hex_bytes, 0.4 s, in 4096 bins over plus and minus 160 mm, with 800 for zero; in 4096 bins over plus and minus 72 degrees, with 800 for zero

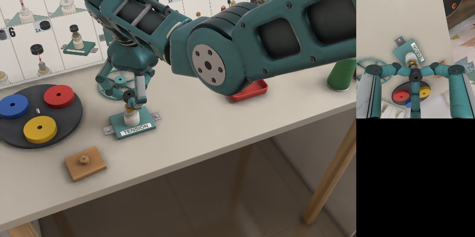R -98 570 563, -14 97 -18, -57 -23 -79, 23, tips 0 -20 135, 17 10 136, -17 10 135. Camera 648, 1 74 67, 100 -1 0

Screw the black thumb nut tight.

7E47FA7FD8046B3D8CF2C8008008007F87F97F380D7FA7F3
